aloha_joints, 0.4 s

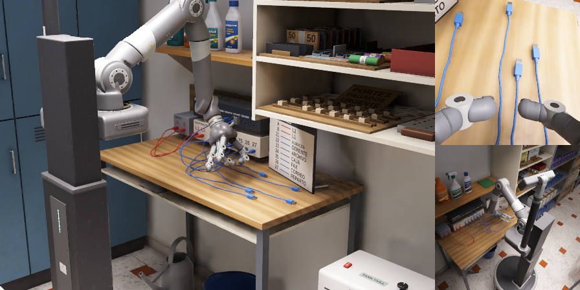R joints 3 50 6 119 119 -60 82, 481 -179 884, -5 -71 -70, -99 -6 13, 22, tips 0 -24 158, 30 122 159, 0 21 160, -30 125 157. Torso joints 851. Camera -932 -1673 1544, 63 72 -27, 75 -66 0
[0.055, 0.873, 0.104, 2.081, 2.083, -1.056, 1.438, 0.14, 0.000, -0.024, 0.158, 0.030, 0.122, 0.159, 0.000, 0.021, 0.160, -0.030, 0.125, 0.157, 0.851]

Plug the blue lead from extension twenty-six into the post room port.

[0.187, 0.940, 0.043, 1.998, 2.200, -1.035, 1.402, 0.15, 0.000, -0.024, 0.158, 0.030, 0.125, 0.157, 0.000, 0.022, 0.160, -0.030, 0.125, 0.157, 0.850]
